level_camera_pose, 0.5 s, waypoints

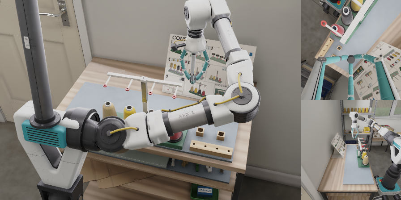R 136 857 1053, 1 100 0, 19 -1 98, 21, tips 0 -17 199, 16 8 199, -14 8 199. Base. Camera 1103, -3 68 74, 100 4 0
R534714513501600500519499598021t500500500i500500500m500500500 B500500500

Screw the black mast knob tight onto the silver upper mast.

R505694513500600500482500598006t500510497i486490494m513494495
